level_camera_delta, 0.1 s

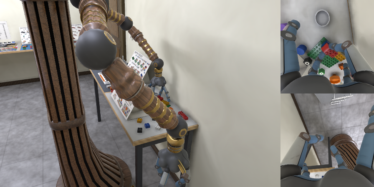R 136 746 636, 0 100 0, -85 0 52, 41, tips 0 -31 179, 146 0 157, 0 30 179, -145 0 159. L 151 810 1557, 2 100 -1, 71 -1 70, 24, tips 0 21 178, 116 0 176, -1 -23 178, -117 0 177. Base. Camera 864, 0 45 89, 100 0 0

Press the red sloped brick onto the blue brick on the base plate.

R500500500500500500501t500499500i500500500m501500500r498500499 L500502501500499500485t500471481i500500500m501542470r500500500
